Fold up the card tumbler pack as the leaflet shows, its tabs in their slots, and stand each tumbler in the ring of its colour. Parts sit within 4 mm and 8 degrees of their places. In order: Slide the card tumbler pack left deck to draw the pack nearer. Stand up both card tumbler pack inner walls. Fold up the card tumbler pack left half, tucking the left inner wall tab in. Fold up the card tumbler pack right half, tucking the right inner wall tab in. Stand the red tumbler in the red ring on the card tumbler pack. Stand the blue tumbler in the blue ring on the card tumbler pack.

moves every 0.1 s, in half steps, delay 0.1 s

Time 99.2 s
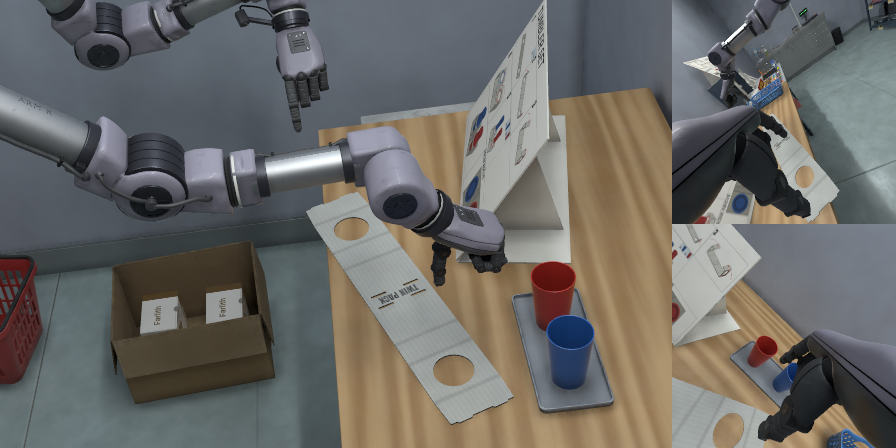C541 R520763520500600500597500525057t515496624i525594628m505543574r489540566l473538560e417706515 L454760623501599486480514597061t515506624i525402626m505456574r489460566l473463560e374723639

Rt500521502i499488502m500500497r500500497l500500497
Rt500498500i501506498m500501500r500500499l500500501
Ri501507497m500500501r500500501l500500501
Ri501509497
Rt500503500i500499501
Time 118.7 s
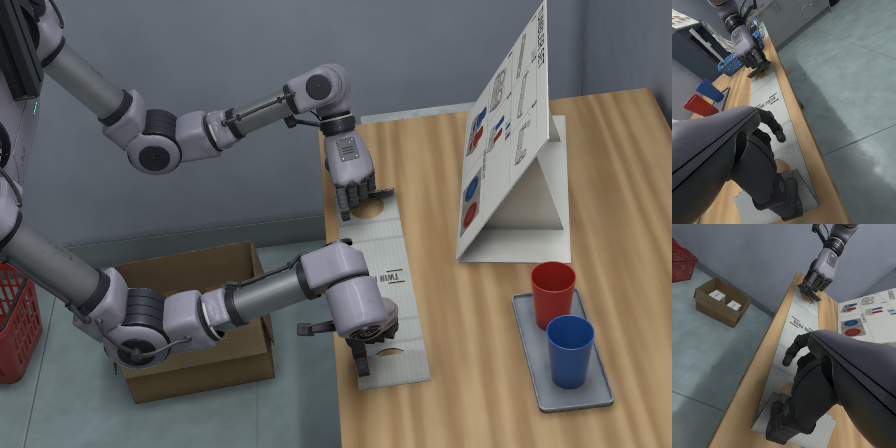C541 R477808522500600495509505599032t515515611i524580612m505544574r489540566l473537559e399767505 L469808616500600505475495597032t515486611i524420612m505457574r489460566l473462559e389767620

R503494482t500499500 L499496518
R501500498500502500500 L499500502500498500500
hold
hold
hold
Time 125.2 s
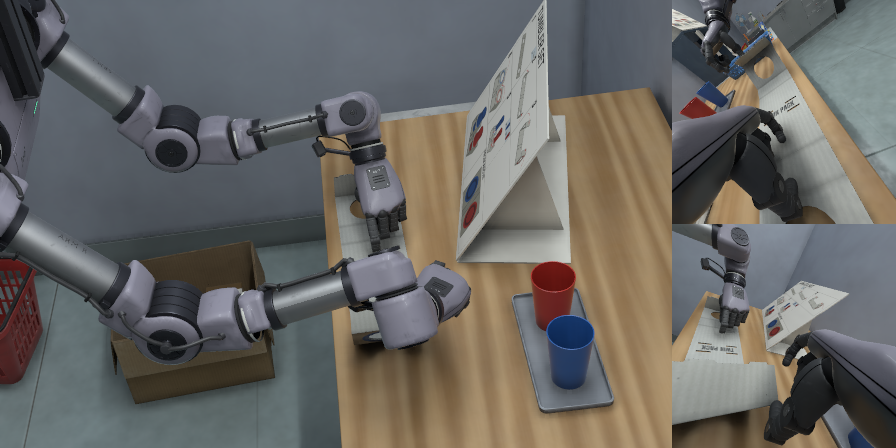C541 R503791530497593535551471581032t517515610i524580612m505544574r489540566l473537559e414755497 L482813597500600499477501597032t515486611i524420613m505457574r489460566l473462559e401759609

R493494562t502500500
R491504568t501500501
R490516574498502499500t500499501
R489530570494500498500 Lt498501501
R491540562t499498501 Li500499500
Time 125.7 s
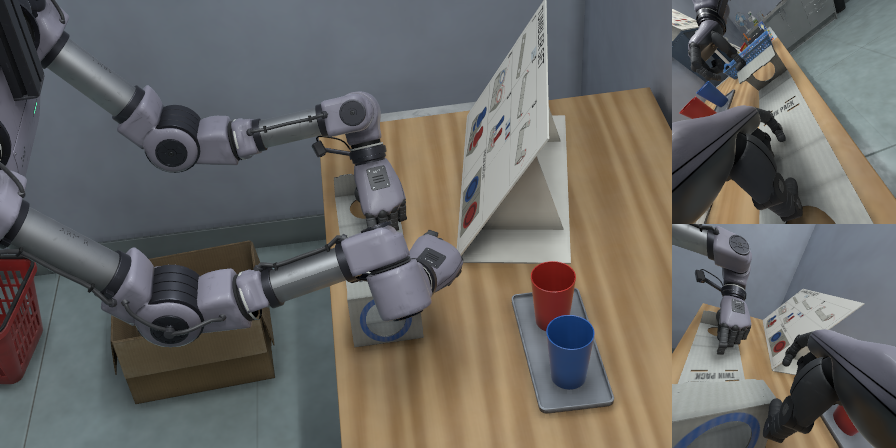C541 R501791547497592539551468580031t518516610i524580612m505544574r489540566l473537559e413757507 L482813597500600499477501597033t515486611i524419612m505457574r489460566l473462559e401759609

R493544546498500499500t499497502 Li500500501
R496534528t498497502 Li500500501
R497520518t498497501 Lt498501502
R498504516 Li500500501
R497496520t498499500
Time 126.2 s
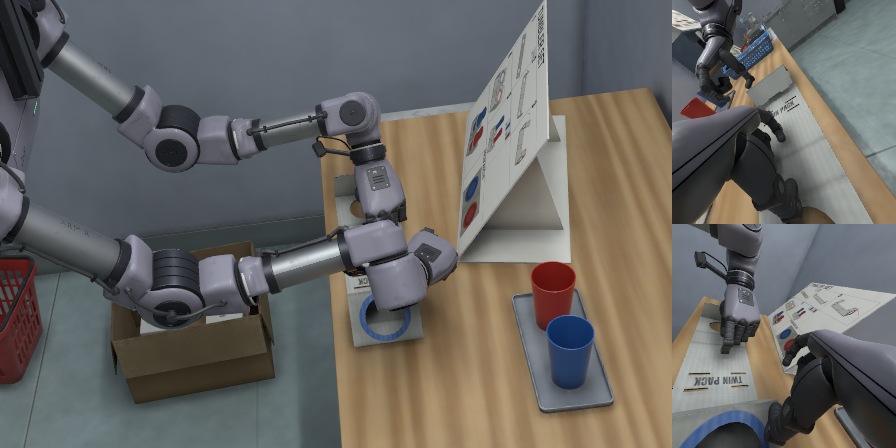C541 R500799557497593538550469581034t516513612i524580612m505544574r489540566l473537559e412757515 L482813597500600499477501597033t515487611i524420612m505457574r489460566l473462559e401759609

R497492524
R498488516
R501472480
R504462439t501501500
R508478425 Lt499501502i500501500
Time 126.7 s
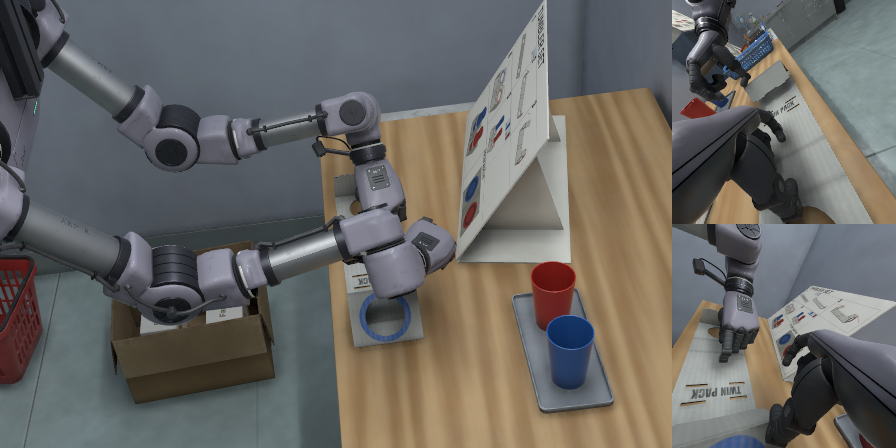C541 R500794557497593538550469580034t515512612i524580612m505544574r489540566l473537559e411757517 L482813597500600499477501597033t515486611i524420613m505457574r489460566l473462559e401759609

R510502434
R508516440
R509530436t495494501
R506562441498500501500t494492501 Li500501500
R507576452t498498500
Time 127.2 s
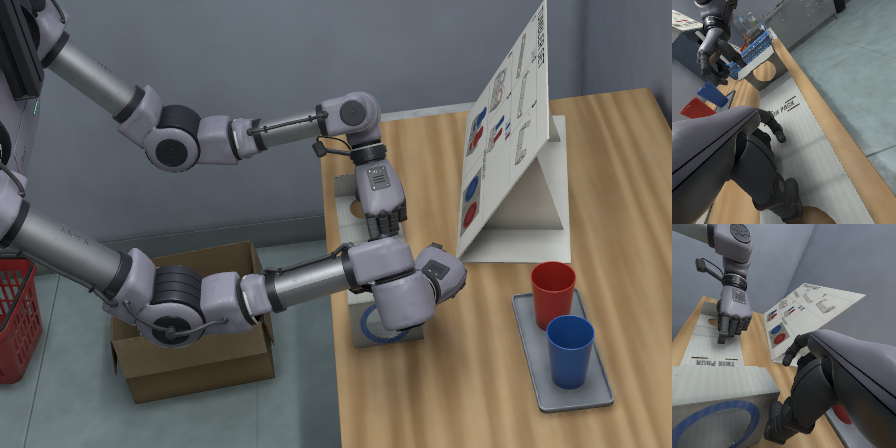C541 R503796541497593537551469581033t516513611i524580612m505544574r489540566l473537559e414756506 L482813597500600499477501597033t515487611i524421612m505457574r489460566l473462559e401759609

R504554472498500499500t500501500
R501522488
Rt501501500
hold
Lt499501501
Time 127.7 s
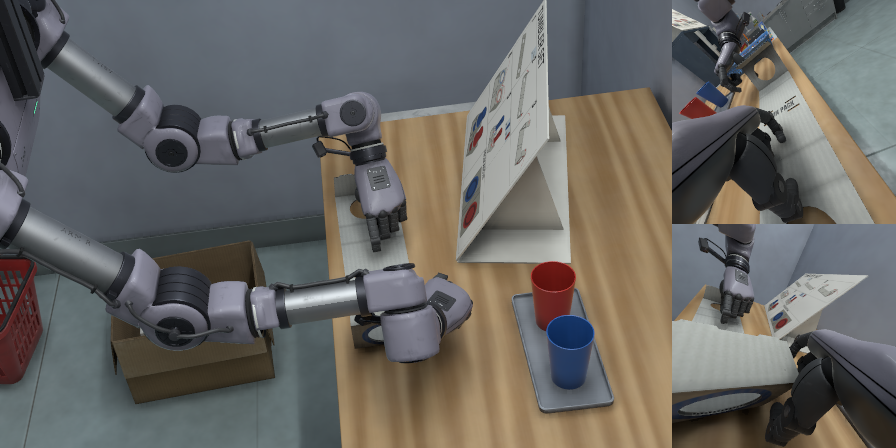C541 R504805536497593536551470581033t515513611i524580612m505544574r489540566l473537559e416754502 L482813597500600499477501597033t515487611i524421612m505457574r489460566l473462559e401759609

R496506501
R492524508
R487542517 Li500499500
R489536526
R492516529502500499500
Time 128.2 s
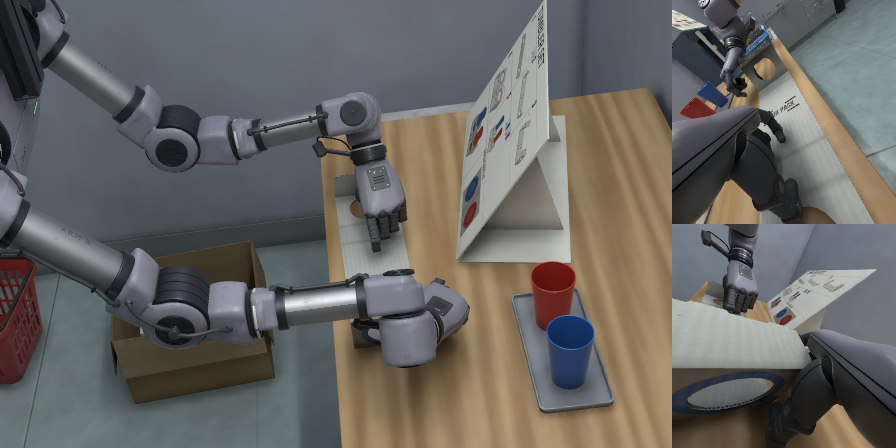C541 R502811538497593536551471581033t515513611i524580612m505544574r489540566l473537559e416754503 L482813597500600499477501597033t515487611i524421612m505457574r489460566l473462559e401759609

R497502518 Lt499500502
R497500510502500501500
R496496507t502501500
R496494507
R495486509t503502499 Li500499501
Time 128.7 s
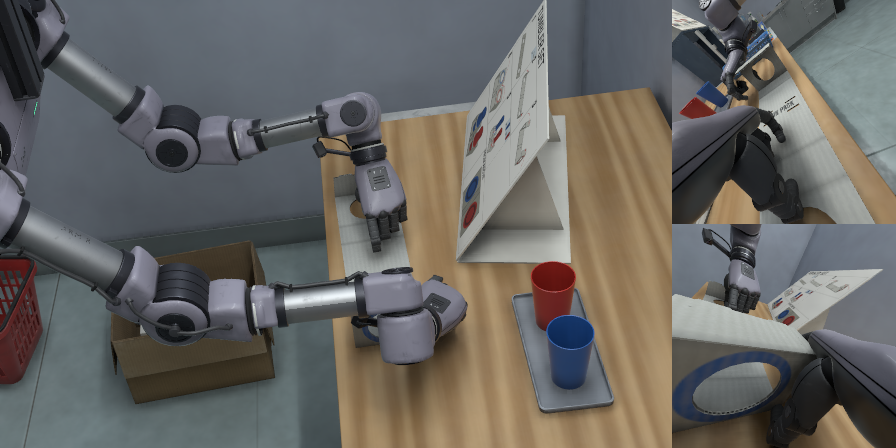C541 R502810541497593537550469581034t513512611i524580612m505544574r489540566l473537559e415754505 L482813597500600499477501597034t515487611i524421612m505457574r489460566l473462559e401759609

R496478515t504502499 Lt499499501
R496472524
R495470532t505502499 Lt499498501
R494480528t505503499
Rt506503499 Li500496502
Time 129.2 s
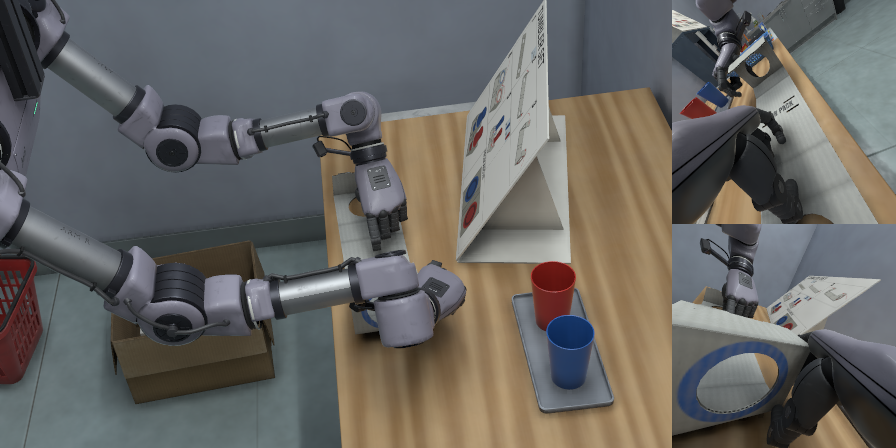C541 R502804544498593536550470581035t513512611i524580612m505544574r489540566l473537559e414756507 L482813597500600499477501597032t515487611i524424611m505457574r489460566l473462559e401759609

Lt500498501i501494503
Rt507503499
Lt500497501i500492503
Rt507504499 Li501491503
hold
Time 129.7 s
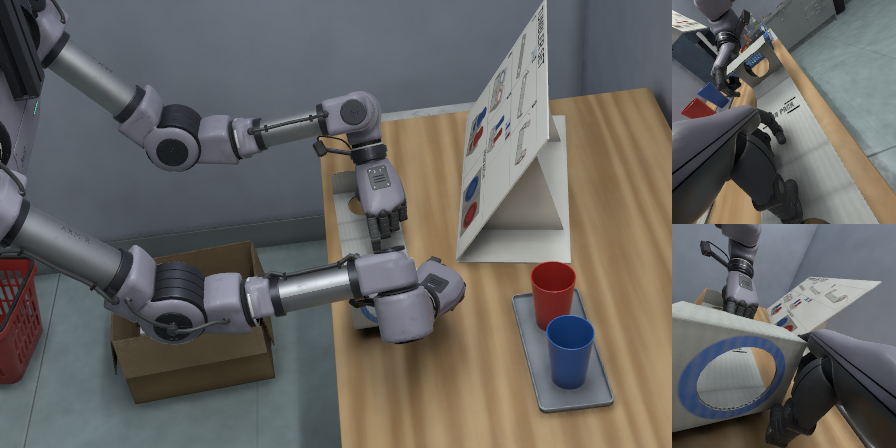C541 R502804544497593536550470581034t515513611i524580612m505544574r489540566l473537559e414756507 L482813597500600498477502597032t515487611i524423612m505457574r489460566l473462559e401759610

Li501492502
Lt501498501
hold
Rt503502500 Lt501499501
hold
R496498507t502502500
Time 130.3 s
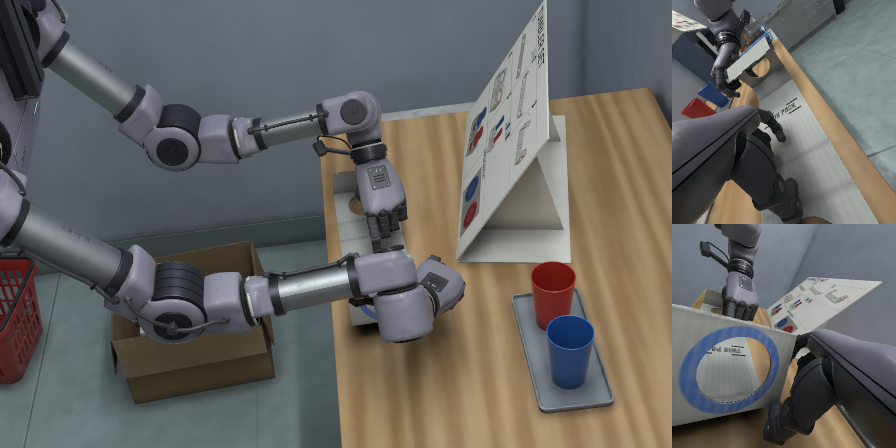C541 R502804545497593537550469581033t517514610i524580612m505544574r489540566l473537559e414756508 L482813597500600499477502597034t515487611i524419613m505457574r489460566l473462559e401759610

R496492513500498500500t502502501
R497490520 Li500496501
R496492522t501503500 Li500497501
R493496525502498501500
R490498528502494499500
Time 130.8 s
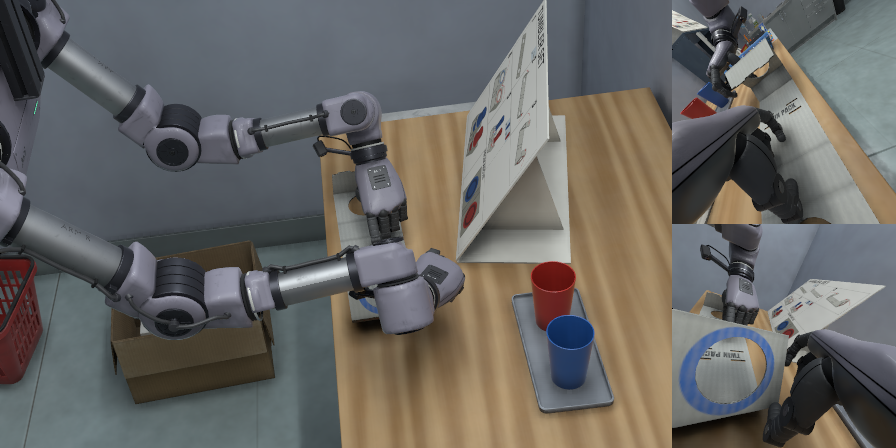C541 R502802548497593536549470582034t517512611i524580612m505544574r489540566l473537559e414756509 L482813597500600499477502597034t515487611i524419613m505457574r489460566l473462559e401759610

R488498530508484494500t500503501 Li500498501
R486498529515476492500
R485502523516470488500
R484504519512468487500t498500502
R487506511503472488500 Li500499501
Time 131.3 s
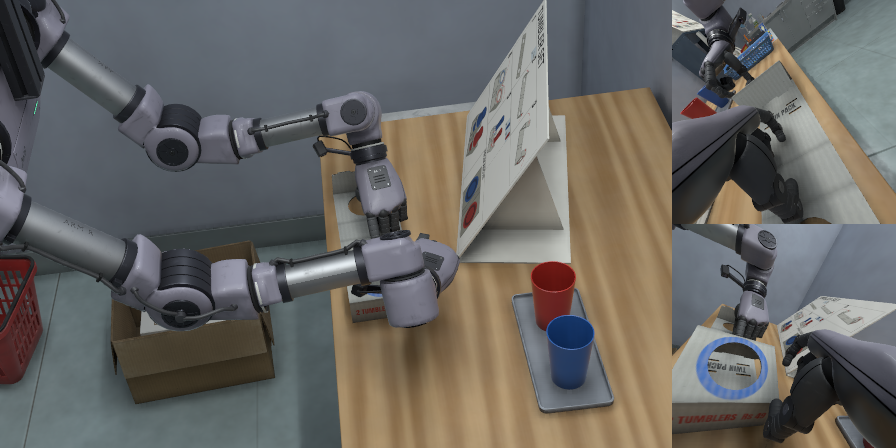C541 R500800554496590543533461586030t518517610i524580612m505544574r489540566l473537559e417752510 L482813597500600499477502597034t515487611i524419613m505457574r489460566l473462559e401759610

R490508499493480490500t497497502
R491508493488486492500t497496502
R491510493486486492500t496494503 Li500500501
R490512499481484493500t496493503
R488514505477484494500t496492503 Li500501500
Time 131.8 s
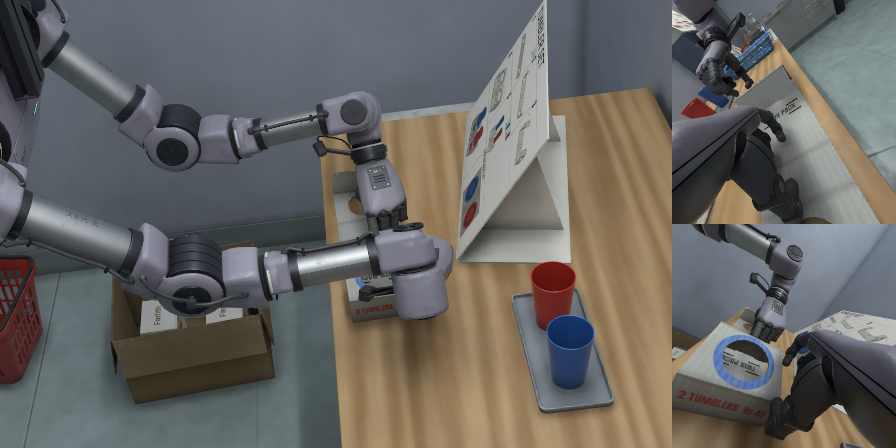C541 R498800555497593536513464592029t517518610i524580612m505544574r489540566l473537559e421748512 L482813597500600498477502597034t515487611i524419613m505457574r489460566l473462559e401759610

R490514506483488495500t496491503
R493514502492494498500
R494514498t496492502
Ri500500501
Li500501500
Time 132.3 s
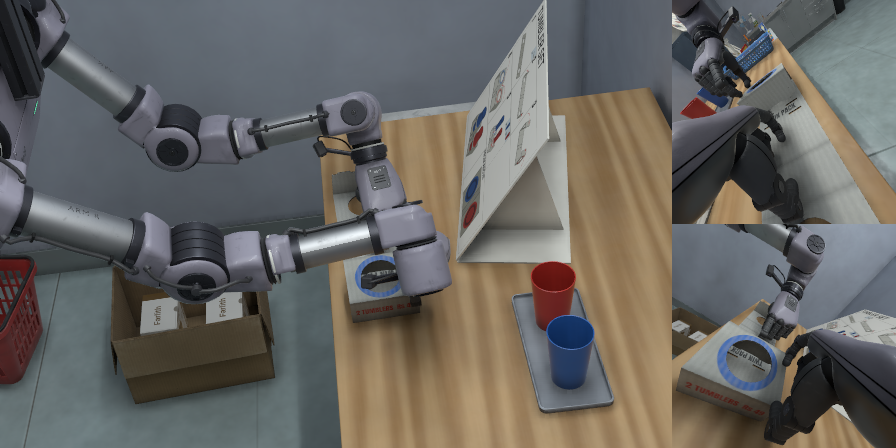C541 R498800555498597524505476597033t516514611i524580612m505544574r489540566l473537559e422746516 L482813597500600499477501597034t515487611i524419612m505457574r489460566l473462559e401759609

Li500502500
hold
Rt496498502
Rt496499502
Rt496500502
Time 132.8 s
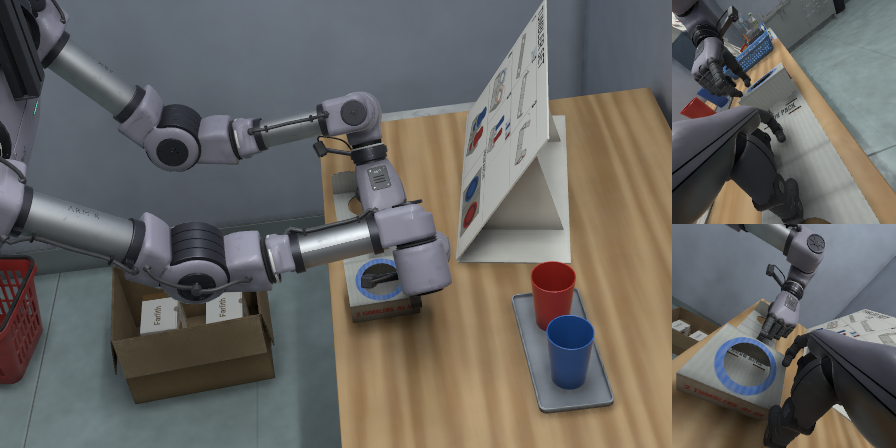C541 R498800555498597524505477597036t516510611i524579613m505544574r489540566l473537559e422746516 L482813597500600499477501597034t516487611i524420612m505457574r489460566l473462559e401759609

R493514504500500500500t496501502
R490512512496500499500 Lt500498501
R491510516494498498500t497501501
R493510510496498499500t497500501
hold
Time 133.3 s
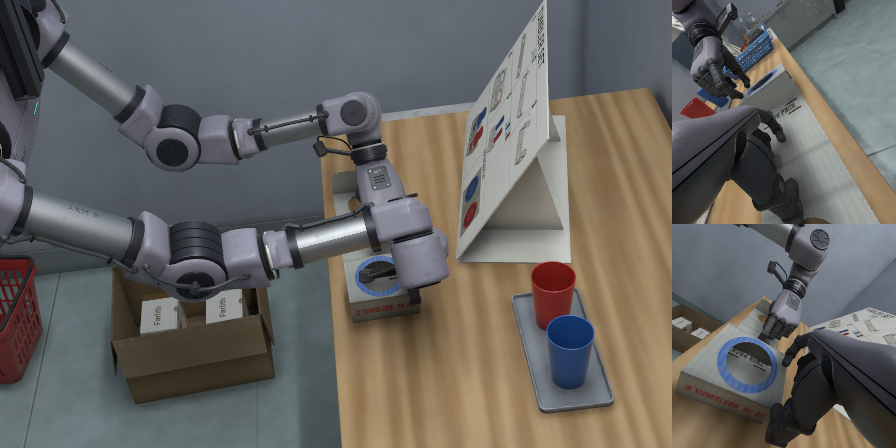C541 R497800557498598520504480598033t514513611i524580613m505544574r489540566l473537559e421747519 L482813597500600499477501597033t515487611i524420612m505457574r489460566l473462559e401759609

Rt498499501 Li500502501
hold
R497508497498500499500t499499501
R497510495492500500500 Li500501500
R497512495488500499500
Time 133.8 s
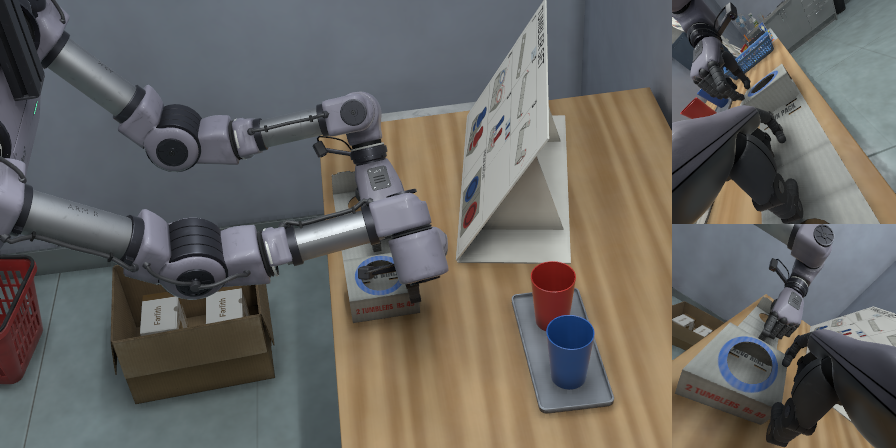C541 R497801557499598517504483598033t514514610i524580613m505544574r489540566l473537559e421747519 L482813597500600499477501597033t515487611i524421613m505457574r489460566l473462559e401759609

Rt500499502
hold
Ri500500499
hold
R494508498499500502500
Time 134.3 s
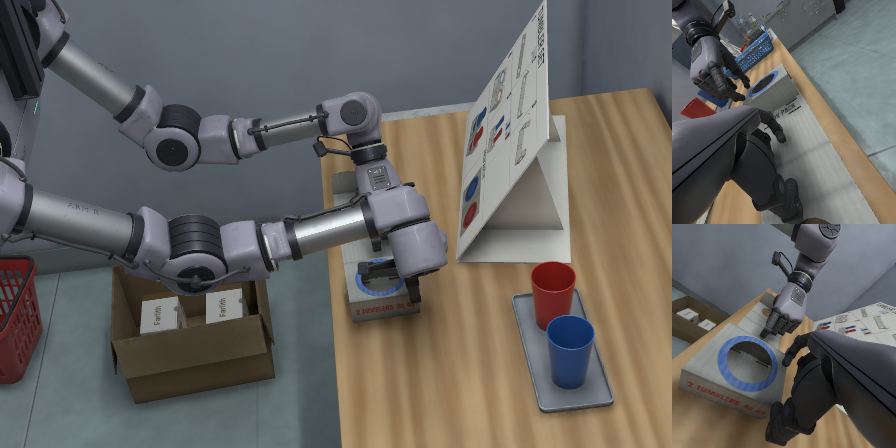C541 R498801556499599513504487599032t515514611i524579612m505544574r489540566l473537559e421747521 L482813597500600499477501597033t515487611i524421612m505457574r489460566l473462559e401759609

R494510498498500501500
R494510498494500500500t500498501 Li500500501
R495512496492500500500i500500501
R496512499490500499500
R496514499488500499500 Lt501498501
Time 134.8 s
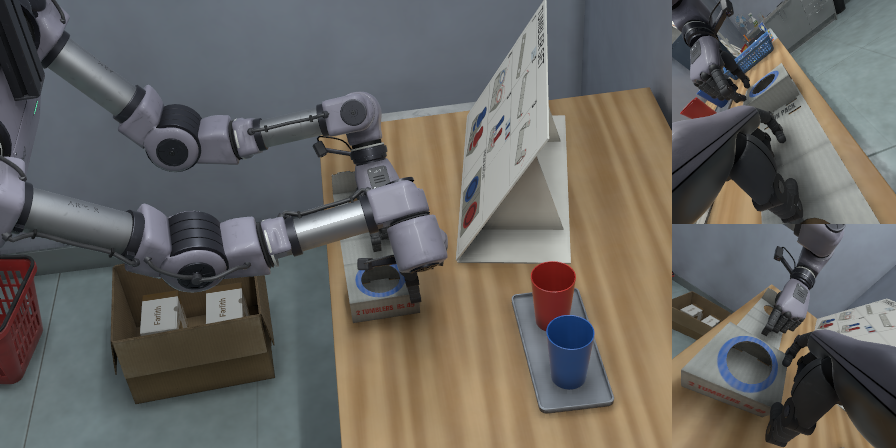C541 R498801556499600507504493600033t515513611i524579612m505544574r489540566l473537559e421746522 L482813597500600499477501597033t515487611i524421612m505457574r489460566l473462559e401759609

R494514500488500499500 Li500499500
hold
Rt500501500i500502502
Ri500503503
hold
R495512496500500500500t500502500
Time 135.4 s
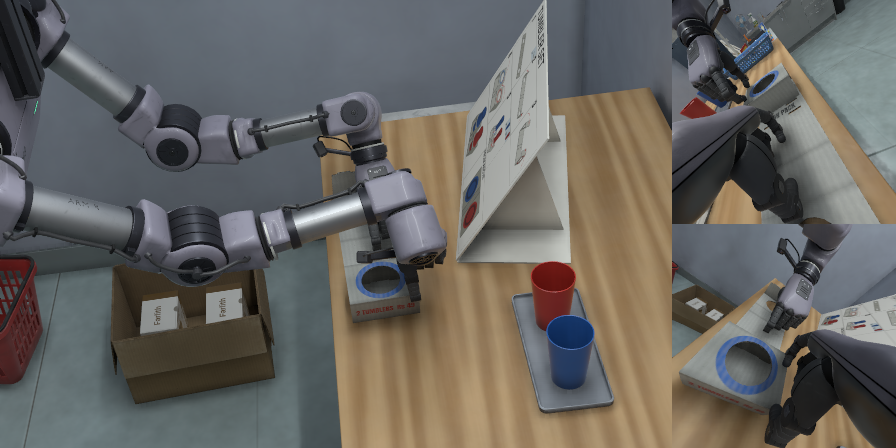C541 R498801556500600502504498600034t515512612i524578611m505544574r489540566l473537559e420746525 L482813597500600499477501597033t515487610i524421612m505457574r489460566l473462559e401759609

R494506498506500502500i500504504
R494504500508500502500 Li500499501
R494504500506500502500i500504503
Ri500504501
hold
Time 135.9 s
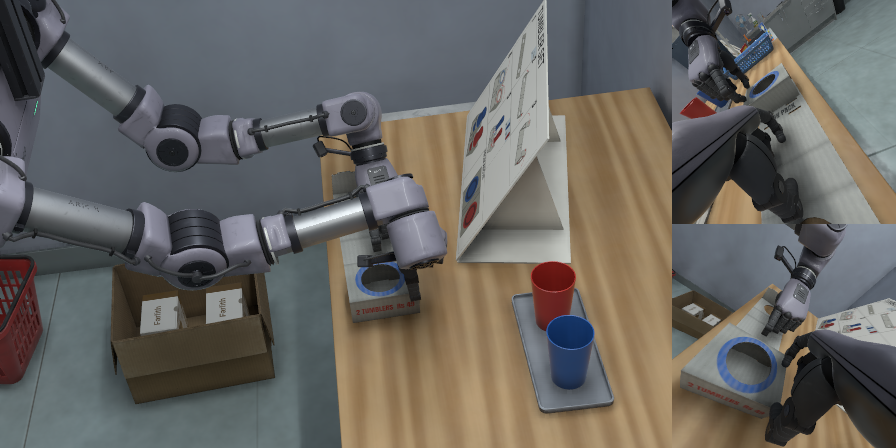C541 R497801556500600507504493600033t515513612i524579614m505544574r489540566l473537559e421746523 L482813597500600499477501597033t515487610i524421612m505457574r489460566l473462559e401759609

hold
R496504499502500501500t500500499
R496504501504500501500i500502500
hold
Rt501500500i500501499
Ri500500499
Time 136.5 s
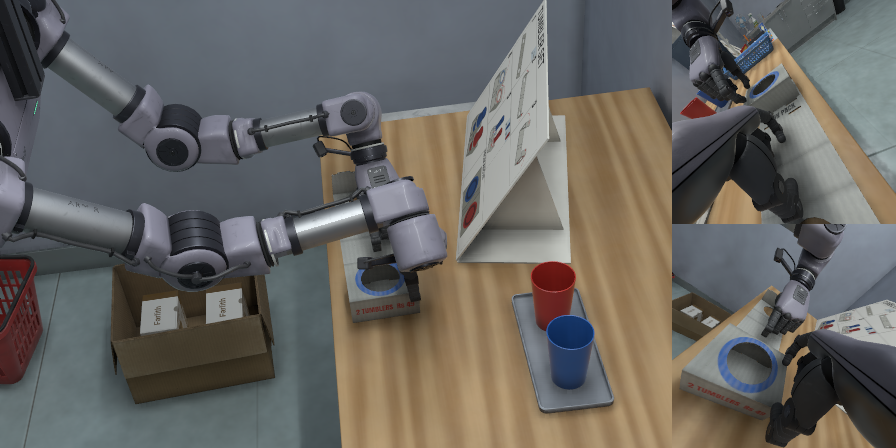C541 R497801557499600509504491600034t515513611i524582613m505544574r489540566l473537559e421746522 L482813597500600499477501597033t515487610i524421612m505457574r489460566l473462559e401759609

Ri500498499
hold
Ri500498500
Rt502500501
hold
R497502497
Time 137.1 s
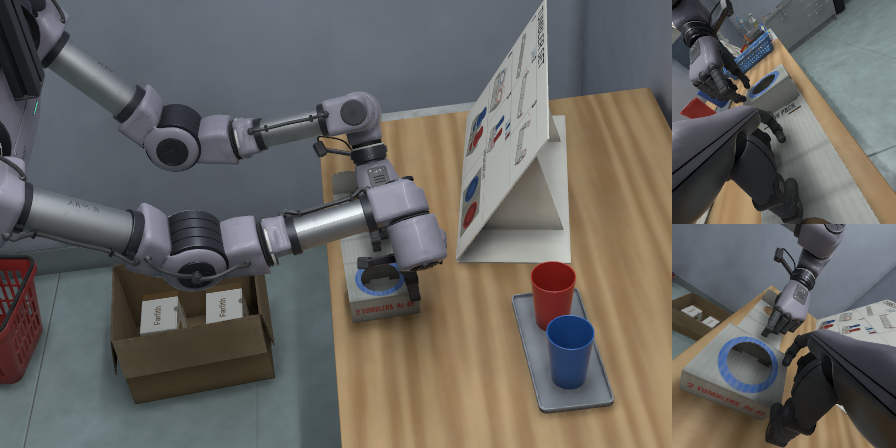C541 R497801557499600509504491600034t515513611i524580612m505544574r489540566l473537559e421746523 L482813597500600499477501597033t515487610i524421612m505457574r489460566l473462559e401759609

hold
R497506497498502499500
R497506497494502498500 Li500498501
hold
hold
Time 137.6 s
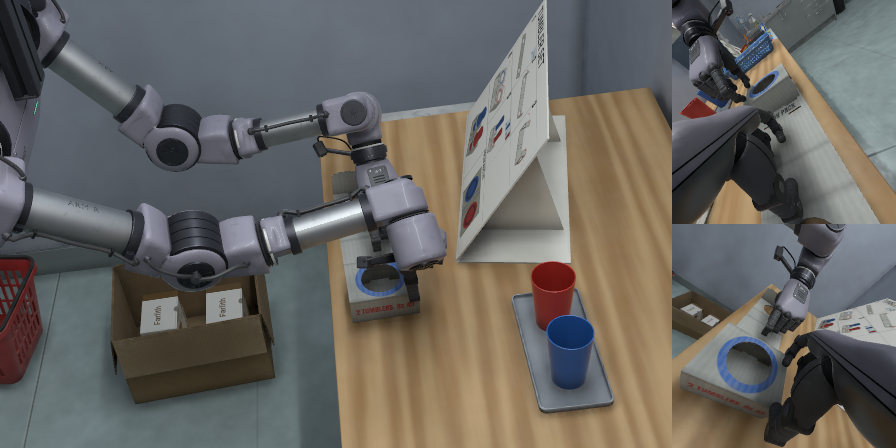C541 R497801556500600507504493600034t516513611i524580612m505544574r489540566l473537559e420746523 L482813597500600499477501597033t515487610i524421612m505457574r489460566l473462559e401759609

R496506499494500500500t500501500
R496508501490500499500
R496510501488500499500
R496514501488500499500
hold
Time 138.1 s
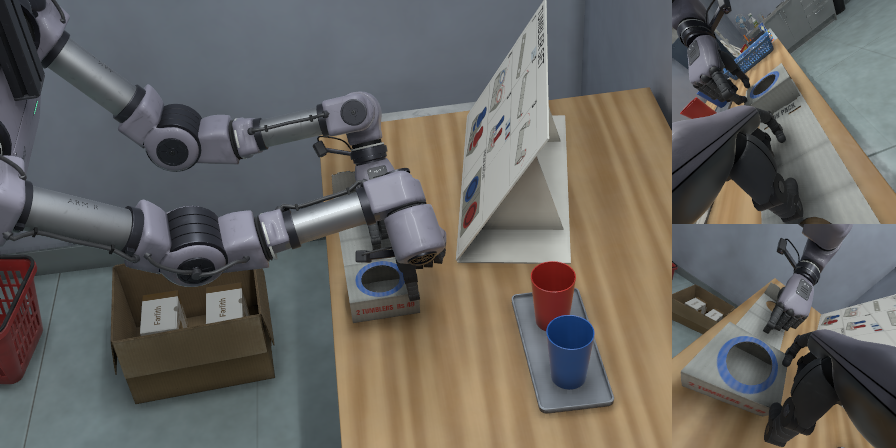C541 R497801556501600501504499600034t516513611i524579612m505544574r489540566l473537559e420746525 L482813597500600499477501597033t515486610i524420612m505457574r489460566l473462559e401759609

hold
hold
R495514496t500502499i500501502 L502472521500484500500
Ri500501503 L512436547499468502500
R497516497t499503499 L527422574498462499500t500501500i500501500
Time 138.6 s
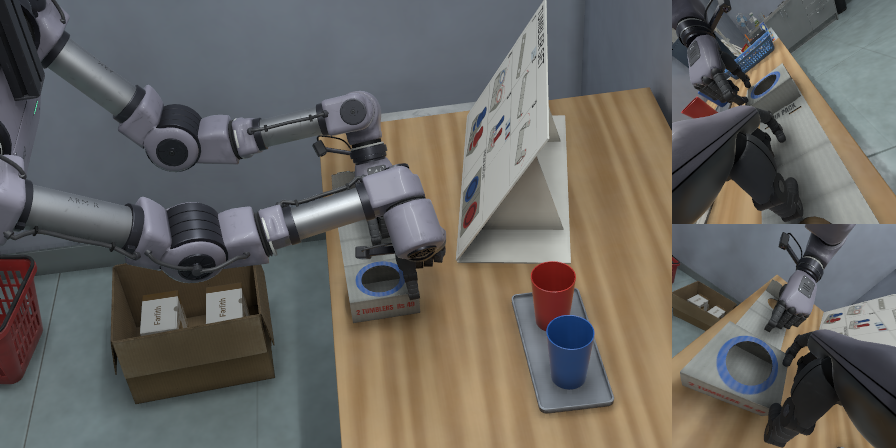C541 R497802557501600498504502600034t516512611i524579611m505544574r489540566l473537559e420745526 L482812598500600499474501596033t516486611i524419613m505457574r489460566l473462559e400759610

L533436590496464501500
L535462599494464500500i500501499
Ri500501504 L534482603494466500500
L531504596496468501500t499500500
L527524576496476501500
